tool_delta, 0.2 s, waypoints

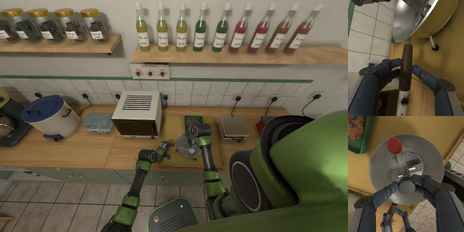R 111 784 412, 0 100 -1, 48 -1 -88, 23, tips 0 -21 144, 12 18 145, -12 22 146. L -44 840 400, 45 44 78, 3 87 -50, 16, tips 0 18 145, 12 -16 146, -12 -15 146. Base. Camera 1824, 0 78 62, 100 0 0

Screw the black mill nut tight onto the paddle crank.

R499498499501500503485t500521491i500484494m500479492 L500500500500500500485t500485494i500513495m500513495 B500500500
